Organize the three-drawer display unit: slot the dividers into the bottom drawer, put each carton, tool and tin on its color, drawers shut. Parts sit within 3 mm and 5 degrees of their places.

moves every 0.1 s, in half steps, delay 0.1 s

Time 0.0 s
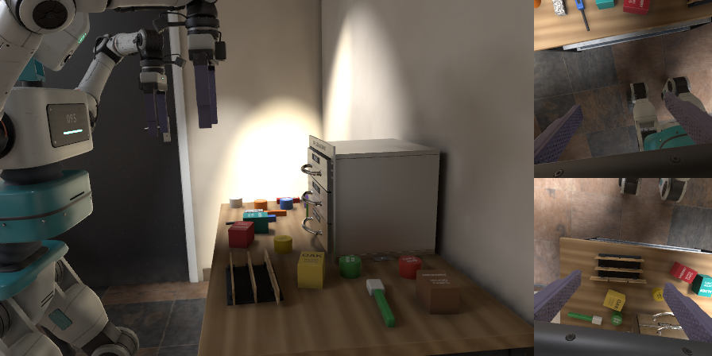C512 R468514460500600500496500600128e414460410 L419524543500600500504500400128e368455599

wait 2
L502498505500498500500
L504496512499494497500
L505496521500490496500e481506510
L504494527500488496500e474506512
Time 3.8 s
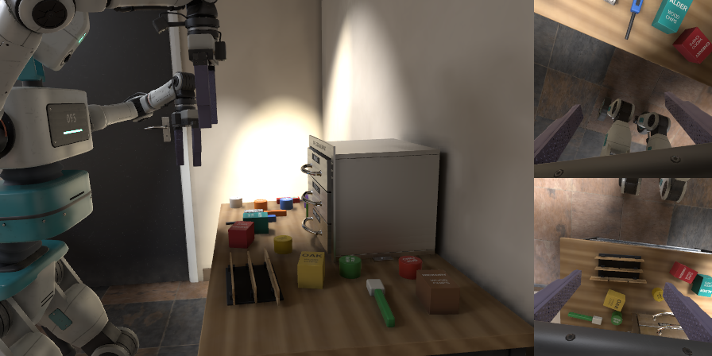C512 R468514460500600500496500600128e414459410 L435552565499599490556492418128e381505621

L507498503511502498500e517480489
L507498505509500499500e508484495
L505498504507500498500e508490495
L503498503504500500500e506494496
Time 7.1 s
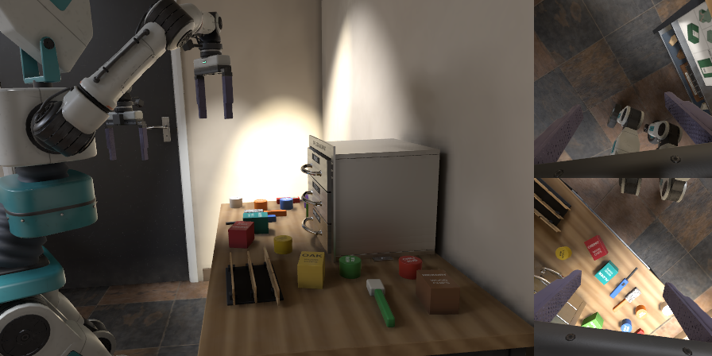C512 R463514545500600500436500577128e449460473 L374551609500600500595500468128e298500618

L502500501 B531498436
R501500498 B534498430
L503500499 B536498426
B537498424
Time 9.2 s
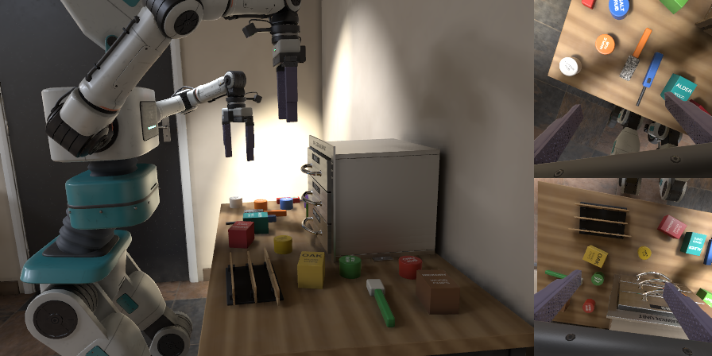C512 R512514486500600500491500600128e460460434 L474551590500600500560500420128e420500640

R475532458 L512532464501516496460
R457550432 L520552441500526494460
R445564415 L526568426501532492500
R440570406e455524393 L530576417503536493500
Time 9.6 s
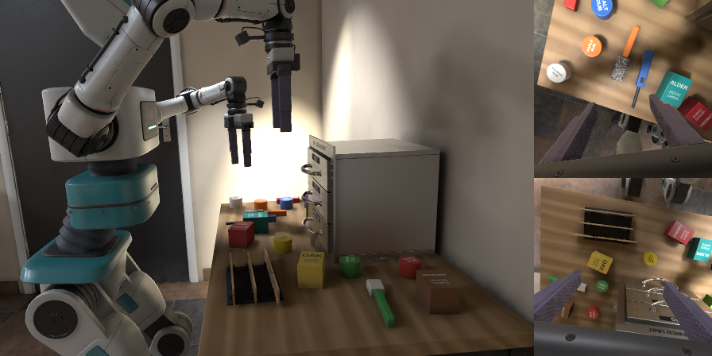C512 R507521478500600500491500600128e457461422 L477558583503600500550499414074e425501638

R438572404e449530399 L531578413503540493500
R438574405e451550398 L530576417502538490500
R438574405e453576399 L527570423502536490500
R438572405e451592404 L523558434503530493500
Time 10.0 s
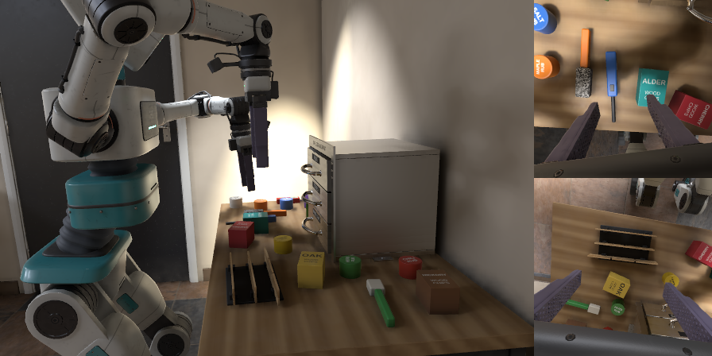C512 R493536458501600501491499600128e446469398 L483575564509600501524499403074e441505629

R441568409e445598415 L520546448502524494500
R448558422 L514532465501516496500
R458548437 L507520477500510496500
R472532455 L504510489
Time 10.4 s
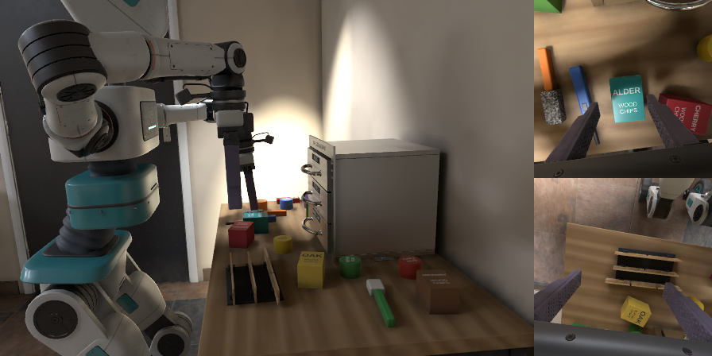C512 R481551439501600501491499600128e433489379 L487586552512599501505500400074e450509621

R483520472
R492510488 L501500503500500500500
R497504497
hold
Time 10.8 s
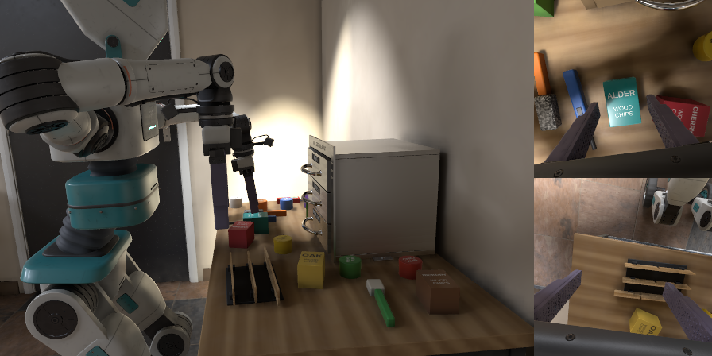C512 R476556432500600501491500600128e427497375 L488587551514599500503500400074e451510620

L500500500
L500502500
L500518500
L500534500
R500500500 L500538500
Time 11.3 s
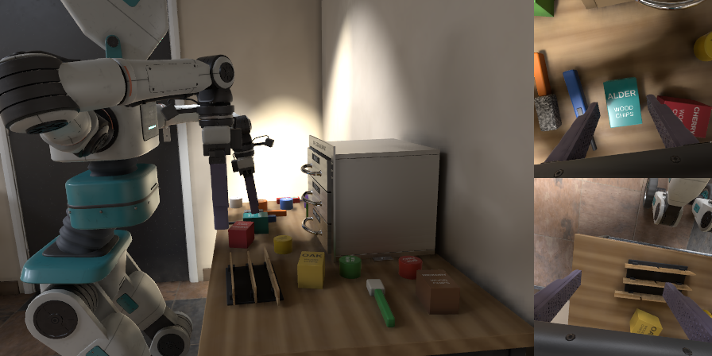C512 R476556432500600500491500600128e427497375 L488588551514599501503500400074e451511620

L502530501500500500478
L500520500
L500508500
hold
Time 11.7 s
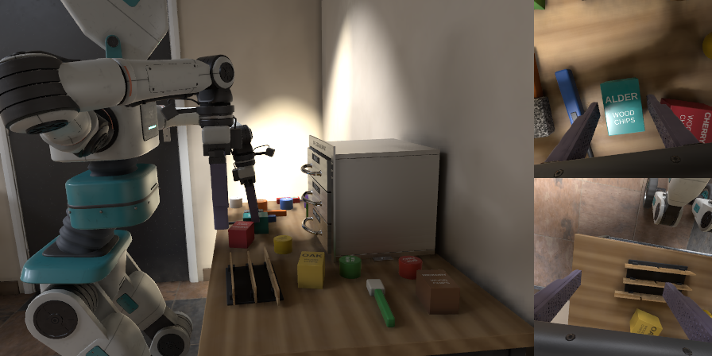C512 R476556432500600500491500600128e427497375 L488595551514599500503500400074e451514619

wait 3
L500500500500500500496
hold
hold
L502484501e503484499
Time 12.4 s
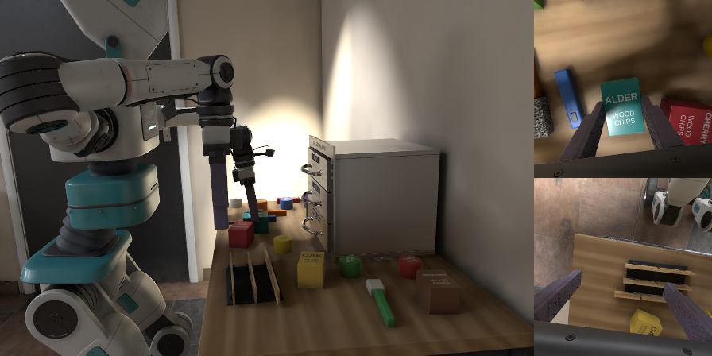C512 R476556432500600500491500600128e427497375 L488595551514599500503500400055e451514620

L505470504
L524468516500498500500
L546472531
L572474547501498503500
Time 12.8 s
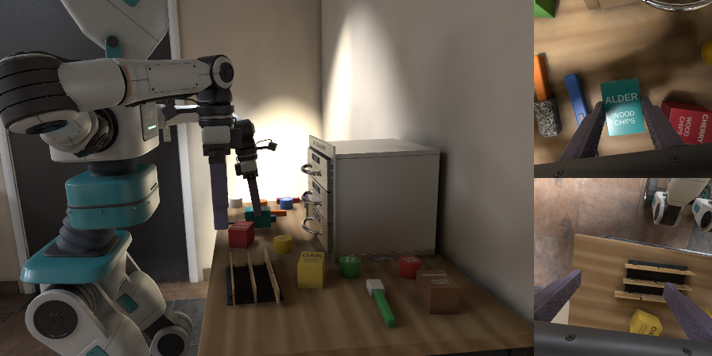C512 R476556432500600500491500600128e427497375 L491590554514599501504500400055e451511620

L589476558502498501500
L593484559501496498500
L587494559
L569506548
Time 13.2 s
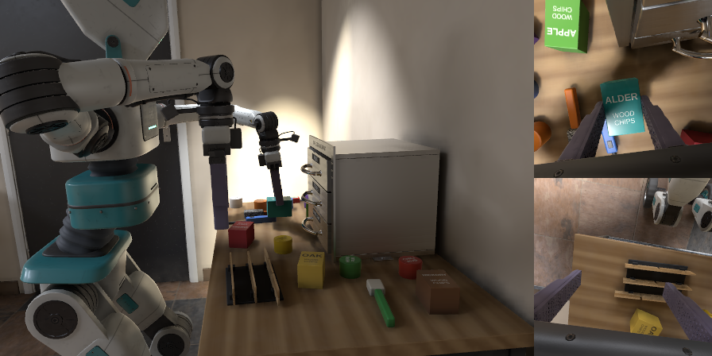C512 R476556432500600500491500600128e427497375 L510586566512599501506500400055e451510620

L552514537501498496500
L531520520
L514522509
L503514503
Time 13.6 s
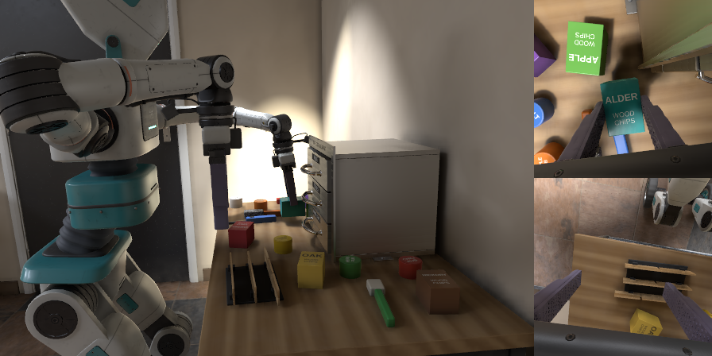C512 R476556432500600500491500600128e427497375 L520589572514599502507501400055e453511618

hold
hold
L500512500
L501522498497500501500
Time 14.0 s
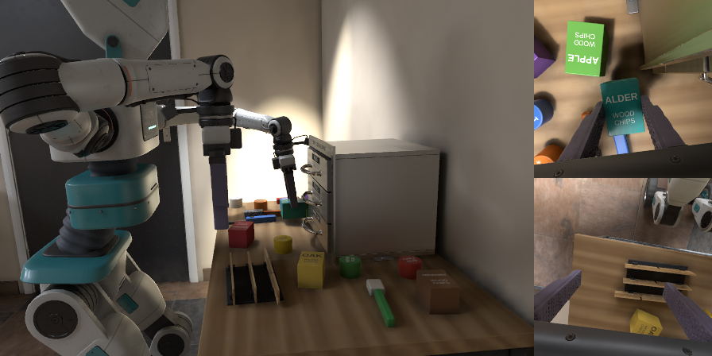C512 R476556432500600500491500600128e427497375 L520590572514599502507501400055e453512618

L501522498
L500516500500500500513
L500510500
L500506500
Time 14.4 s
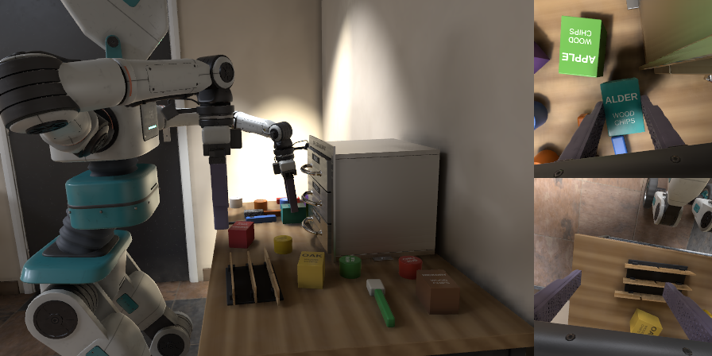C512 R476556432500600500491500600128e427497375 L520595572513599501507500400055e453514618

hold
hold
hold
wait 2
L496474500
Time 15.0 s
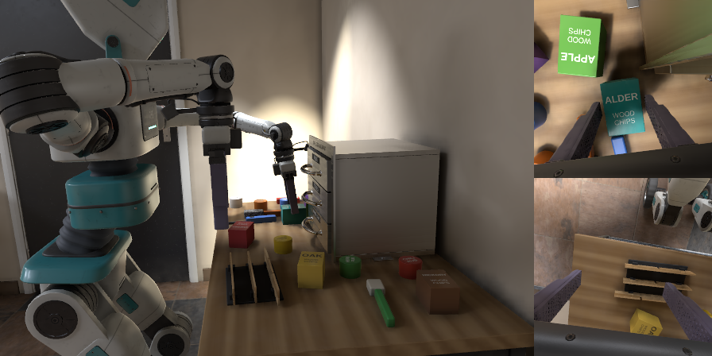C512 R476556432500600500491500600128e427497375 L520595572514599501507500400068e453515618

L491452496500498500506
L480450486497490501500
L467462468497476503500e497476503
L446478441494454504500e508482490
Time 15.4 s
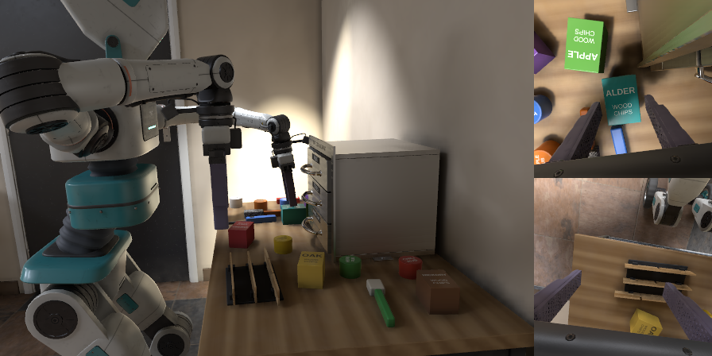C512 R476556432500600500491500600128e427497375 L518588571514599501510499401068e452511619

L426490414493436508500e516490480
L414500401492424510500
L412500395492420510500
L409506397494420510500
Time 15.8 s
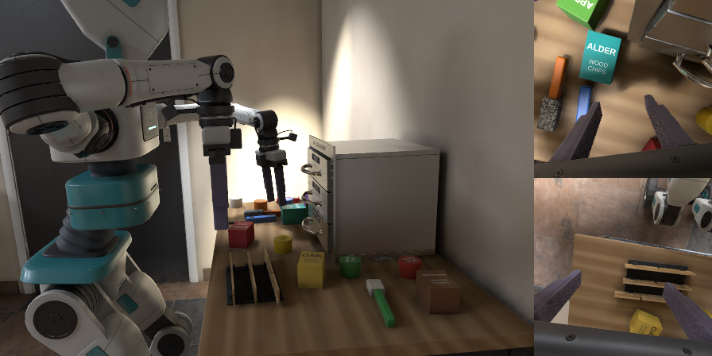C512 R476556432500600500491500600128e427497375 L503584554509600501552496415073e455509615

L412508400495422509500
L425510411495430507500
L440510428498442506500
L457508449498460506500
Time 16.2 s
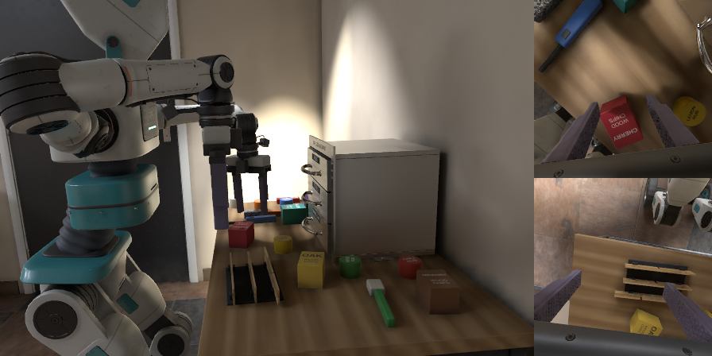C512 R476556432500600500491500600128e427497375 L484586533503600501590498456074e462510605

L474504468497476503500
L488502487497488501500
hold
L500500500
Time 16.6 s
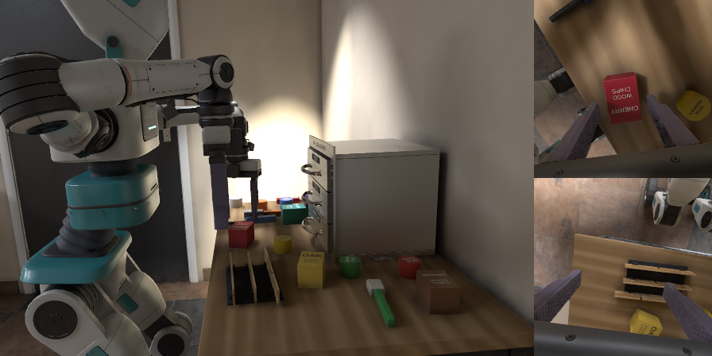C512 R476556432500600500491500600128e427497375 L478587526500600500597500476074e464511599

hold
L500504500
L500518500
L500534500
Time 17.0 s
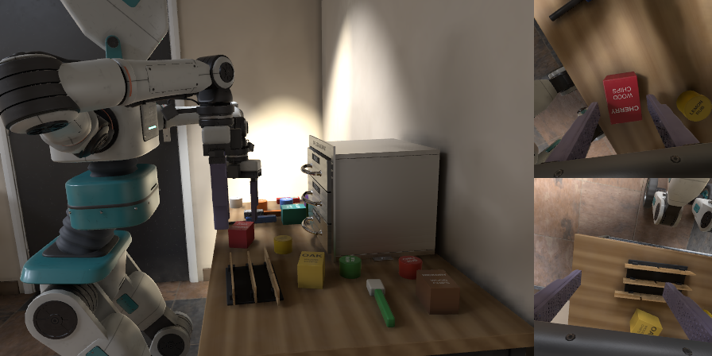C512 R476556432500600500491500600128e427497375 L478588526500600500597500476074e464512599

L502538501
L502532501500500500478e501510498
L501520498
hold
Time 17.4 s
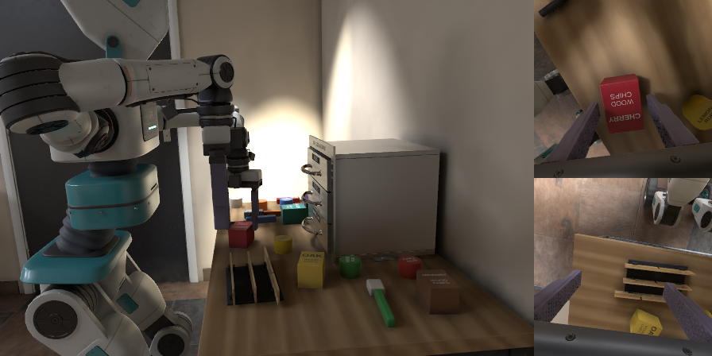C512 R476556432500600500491500600128e427497375 L478595526500600500597500476074e465515599

L500502500
hold
hold
L500500500500500500496
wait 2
L499484504
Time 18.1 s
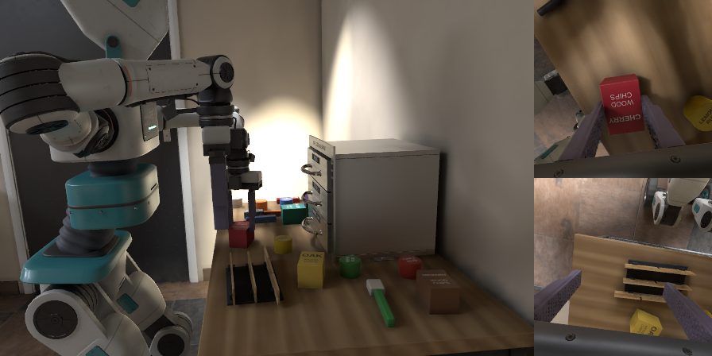C512 R476556432500600500491500600128e427497375 L478596526500600500597500476055e465515599

L496470511500498500500
L488470536500492500500
L481476568499488502500
L470480600499484502500
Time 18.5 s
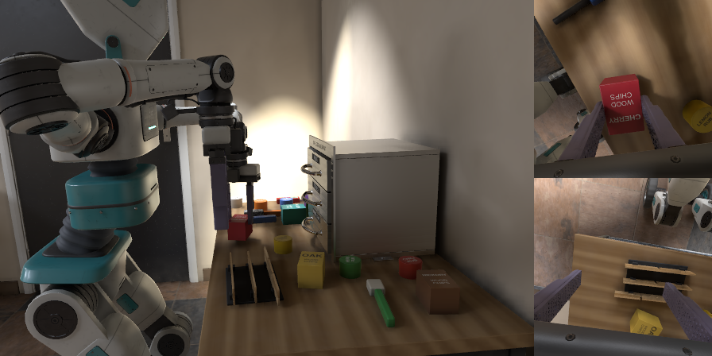C512 R476556432500600500491500600128e427497375 L476590531500600500598500479055e463513603

L464482621501482503500
L465486630503480503500
L469488632504480501500e393488594
L472494629502482501500e382492585
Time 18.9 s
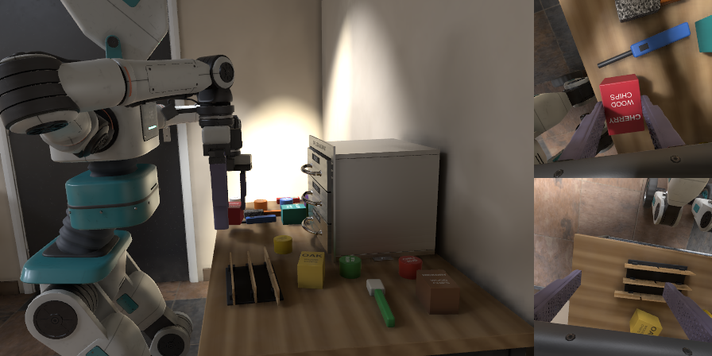C512 R476556432500600500491500600128e427497375 L469587557499600499600501493055e446511625

L477500622500482500500e379500569
L483506605502486501500
L491512580503490499500
L496518550503494499500
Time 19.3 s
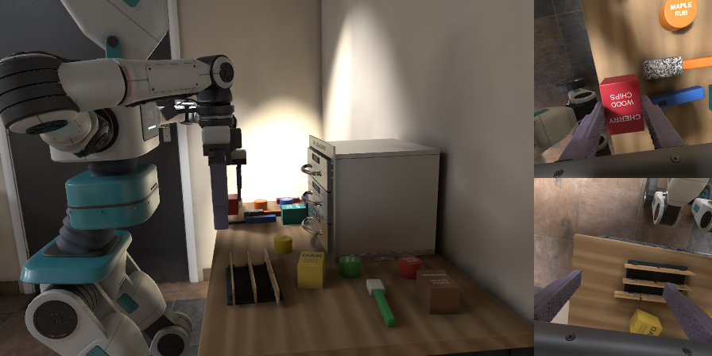C512 R476556432500600500491500600128e427497375 L465587582500600499600500505055e421511640

L497522525
L499514508
hold
hold
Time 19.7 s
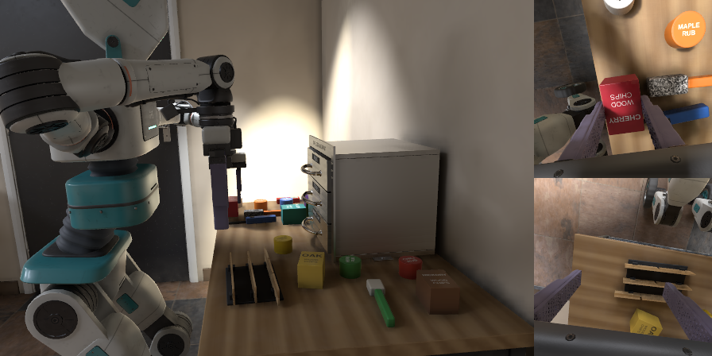C512 R476556432500600500491500600128e427497375 L464591586500600500600500507055e415512642

L503512499
L503522499
L501522498500498500500
L501516498500498500513
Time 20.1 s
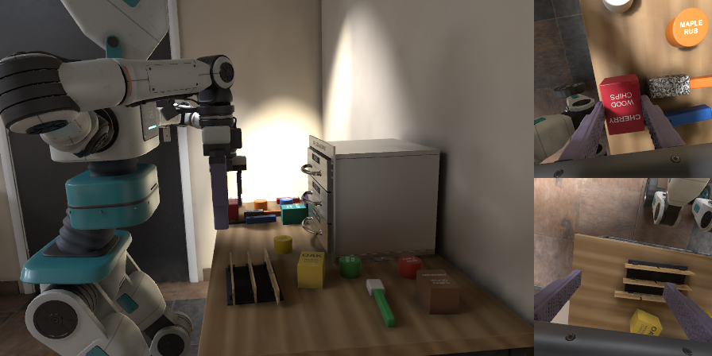C512 R476556432500600500491500600128e427497375 L465594586500600500600500507055e416513642

L500510500
L500504500
hold
L500500500
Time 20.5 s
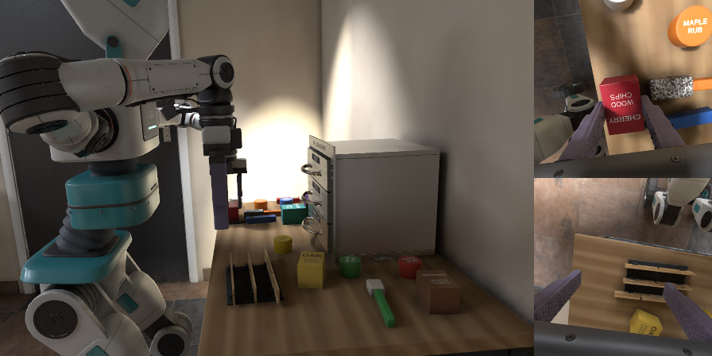C512 R476556432500600500491500600128e427497375 L465596586500600500600500508062e416514642

hold
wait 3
L500476500
L501452498500498500503
L508452484501490498500
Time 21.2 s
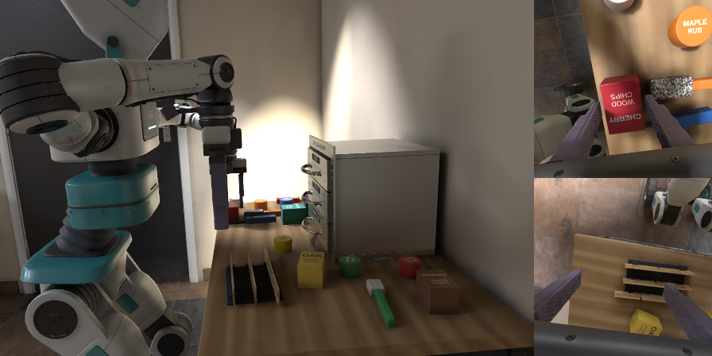C512 R476556432500600500491500600128e427497375 L465594586500600500600500508068e416513642

L519466467499478497500
L538480435500458496500e572486474
L555492407501438492500e609490452
L564502390499426491500e623494430
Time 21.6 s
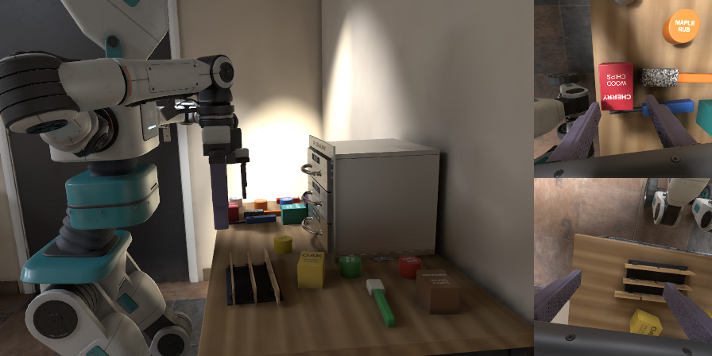C512 R476556432500600500491500600128e427497375 L469586578502600500597498525071e424510639

L567506382497422490500
L567506380496420488500
L566506379494418487500
L567508380494418487500
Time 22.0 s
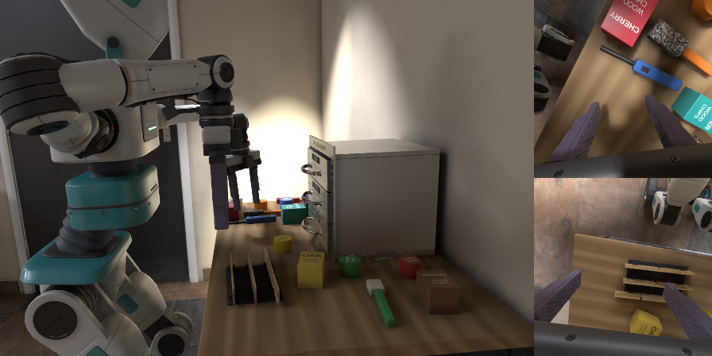C512 R476556432500600500491500600128e427497375 L483586553509600503567492573071e450510621

L569510381492420488500
L569512383491420486500
L565512388491424486500
L555512401490434488500e530514394
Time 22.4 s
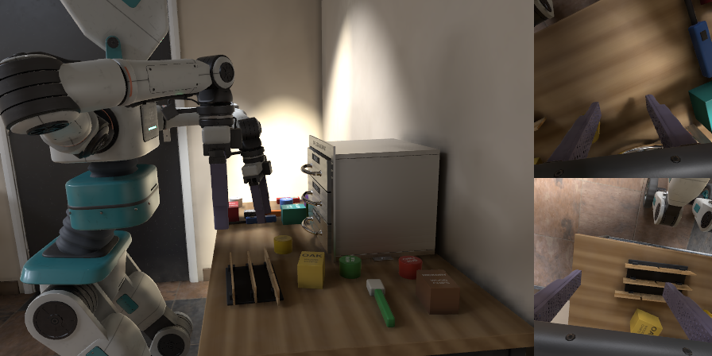C512 R476556432500600500491500600128e427497375 L497588527515599506513493599071e466514595

L547512422492446488500e518508415
L533510446493462491500
L521508467496476494500
L512500485
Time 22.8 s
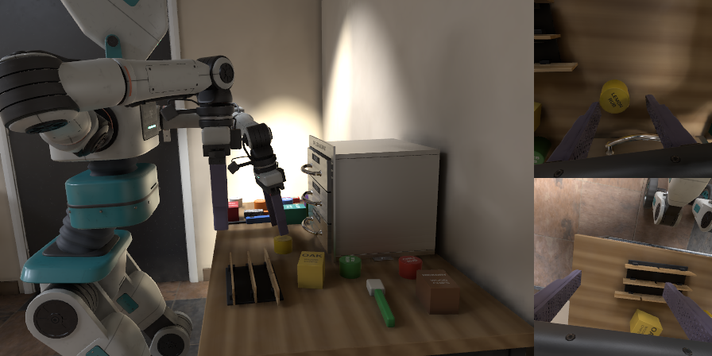C512 R476557432500600500491500600128e427497375 L507591510519598507472498596071e471516576

hold
L502502501
hold
L502504501
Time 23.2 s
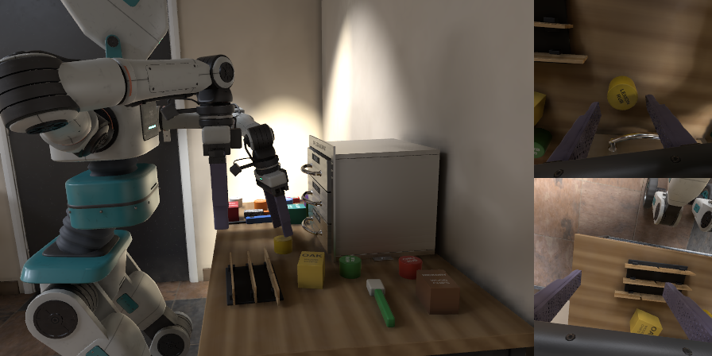C512 R476556432500600500491500600128e427497375 L508591508520598507467500595071e471516573

L499518502
L499534502
L500540500
L501534498498500499475
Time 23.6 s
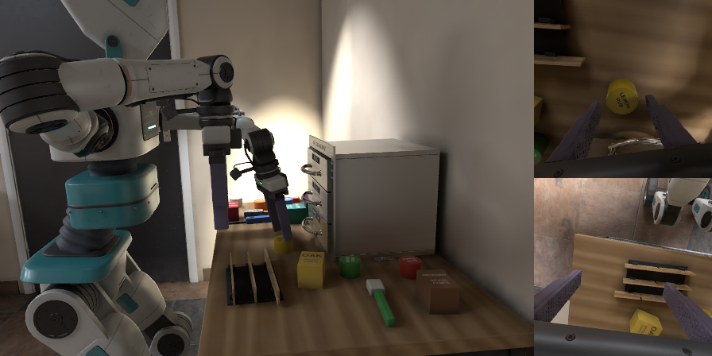C512 R476556432500600500491500600128e427497375 L508595508520598507468499595071e471519573

L500520500
L502508501500500500500
L500502500
hold
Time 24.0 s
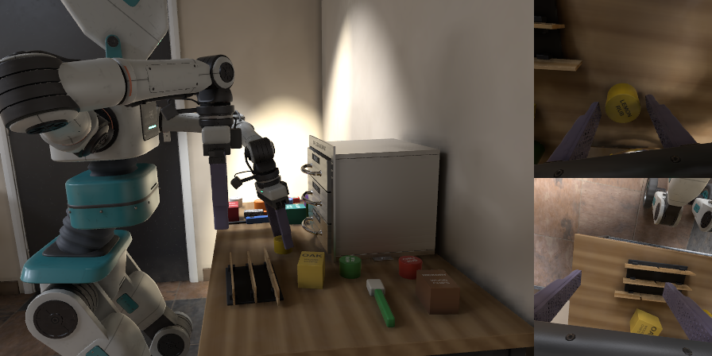C512 R476556432500600500491500600128e427497375 L508600508520598507467500595061e470521573

hold
hold
L500500500500500500494
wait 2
L499484504
L498468512501506503500
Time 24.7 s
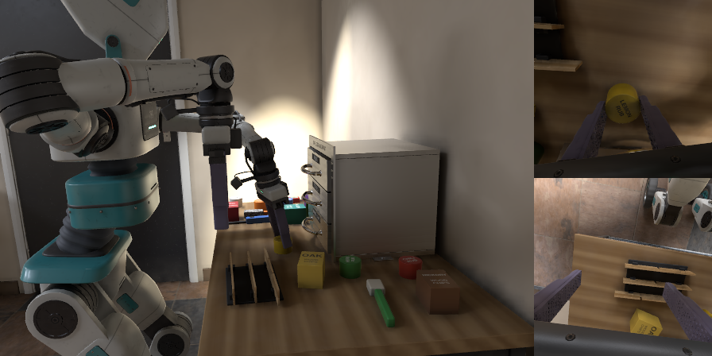C512 R476556432500600500491500600128e427497375 L508600508520598507467500595051e470521573

L491466539502520505500
L484472571503536510500
L476476602503552514500
L472476622506564517500
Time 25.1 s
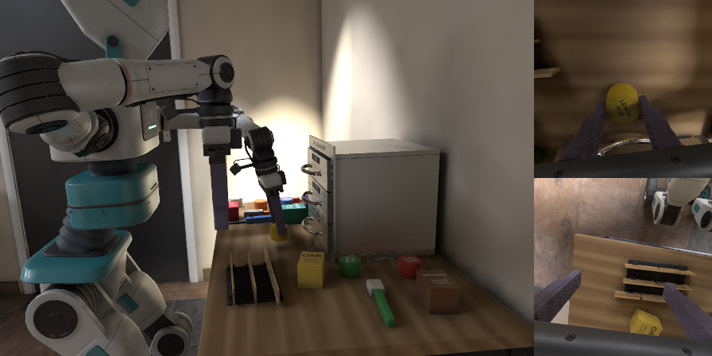C512 R476556432500600500491500600128e427497375 L506593519517599505487497599051e470517583

L471478630505568519500
L473480631503570520500
L477482633499572519500
L483484633496574516500
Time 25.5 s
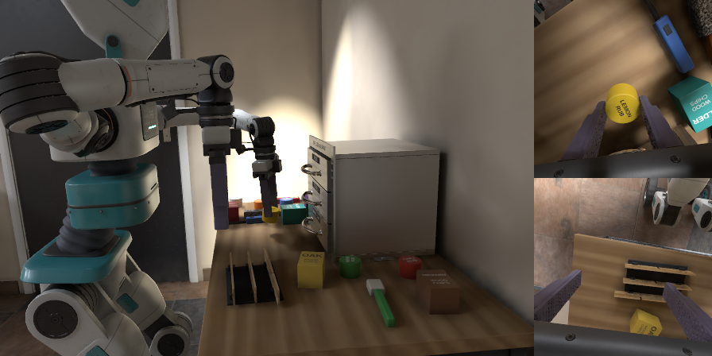C512 R476556432500600500491500600128e427497375 L500588547505600502538497592051e460514607

L494488633494578515500
L506492631491580512500
L524498621487580506500
L542504608485580501500
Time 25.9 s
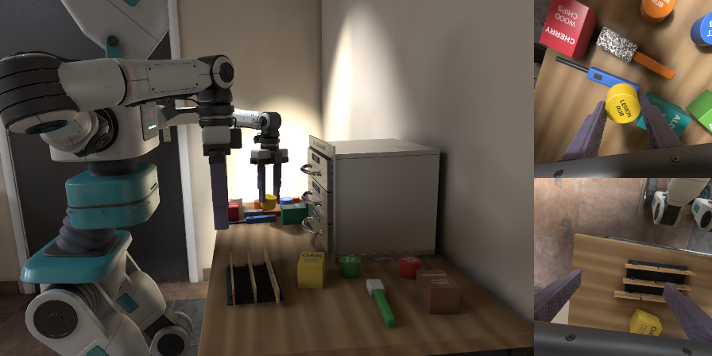C512 R476556432500600500491500600128e427497375 L500586575495600495582507556051e446513625

L563512588482578495500
L579518573483574489500
L582524555484564485500
L576526538485552484500
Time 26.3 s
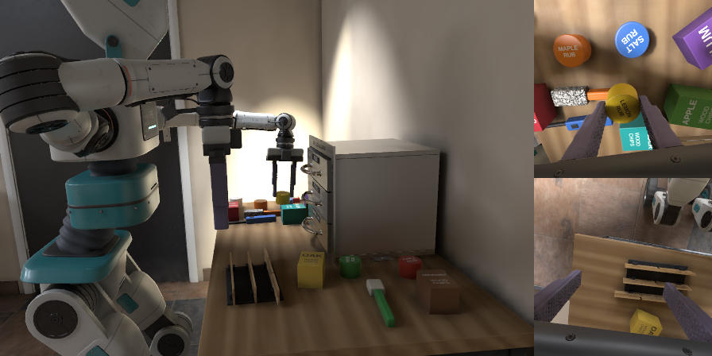C512 R476556432500600500491500600128e427497375 L514589594493599484600508503051e446516625

L552528522492534488500
L529526509497518492500
L513518501
hold
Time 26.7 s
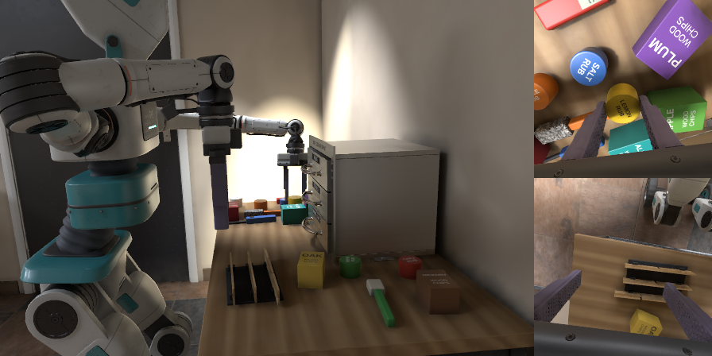C512 R476556432500600500491500600128e427497375 L524595598496598479598500481051e452520618

hold
hold
L498510499
L499522497
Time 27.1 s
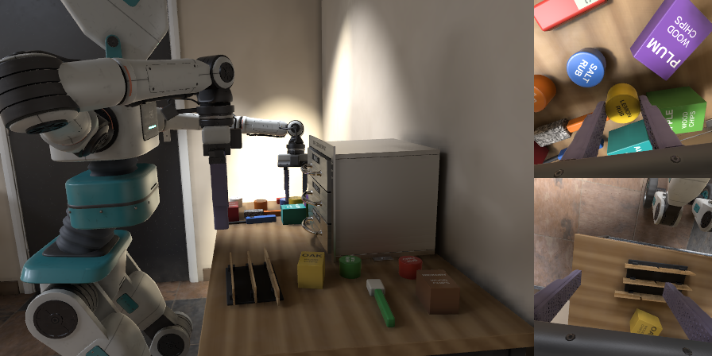C512 R476556432500600500491500600128e427497375 L524595598496598479598500481051e452521618

L499524497
L501518498500500500510
L500510500500500500508
hold
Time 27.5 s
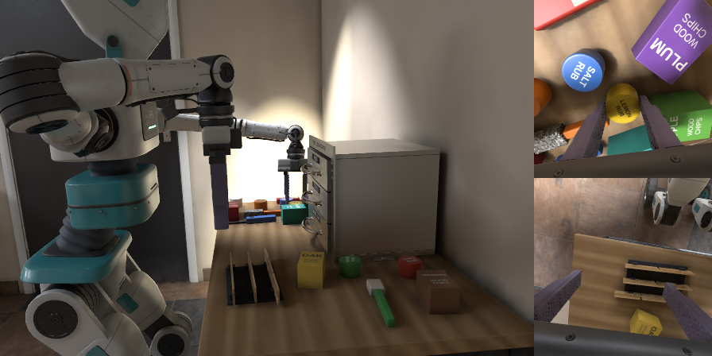C512 R476556432500600500491500600128e427497375 L524600598496598479598500481051e452523618

hold
L500500500
hold
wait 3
L500474500
